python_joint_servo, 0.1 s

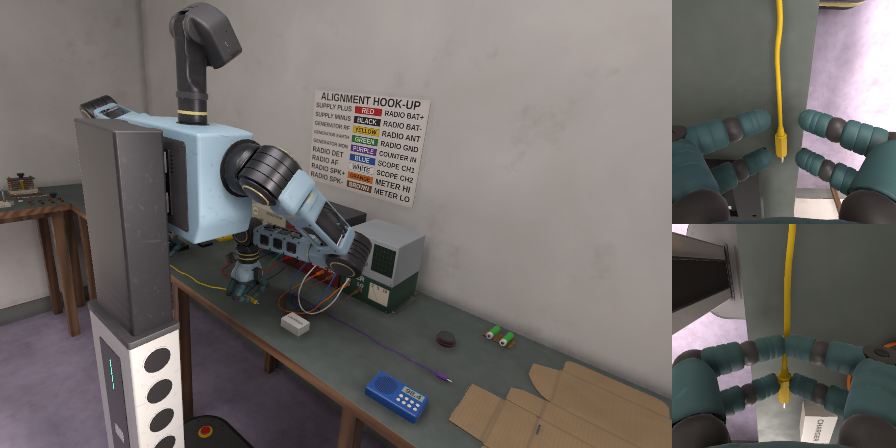R joints 45 24 -102 124 40 -91 103, 192 -22 820, -1 -1 -100, 100 3 -1, 0, tips 19 -5 107, 19 7 107, -19 11 107, -19 -11 107. L joints 23 105 -88 127 52 -32 44, 175 426 802, 0 0 -100, -100 -2 0, 19, tips 19 18 109, 19 -17 109, -19 -18 109, -19 17 109. Torso joints 760. Base. Camera -402 -761 1403, 76 57 -32, 62 -78 10
right.servo_j([0.792, 0.412, -1.781, 2.165, 0.697, -1.583, 1.797])
right.gripper.move(0.000)
right.move_thumb(0.019, -0.005, 0.107)
right.move_index(0.019, 0.007, 0.107)
right.move_middle(-0.019, 0.011, 0.107)
right.move_ring(-0.019, -0.011, 0.107)
left.servo_j([0.397, 1.840, -1.539, 2.208, 0.901, -0.556, 0.775])
left.gripper.move(0.019)
left.move_thumb(0.019, 0.018, 0.109)
left.move_index(0.019, -0.017, 0.109)
left.move_middle(-0.019, -0.018, 0.109)
left.move_ring(-0.019, 0.017, 0.109)
torso.move(0.760)
base.move(0.000, 0.000, 0.000)

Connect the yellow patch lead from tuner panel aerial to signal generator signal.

right.move_thumb(0.019, 0.002, 0.102)
right.move_index(0.019, -0.005, 0.098)
right.move_middle(-0.019, 0.000, 0.099)
right.move_ring(-0.019, 0.001, 0.099)
left.servo_j([0.398, 1.820, -1.541, 2.182, 0.910, -0.552, 0.790])
left.move_ring(-0.019, 0.018, 0.108)
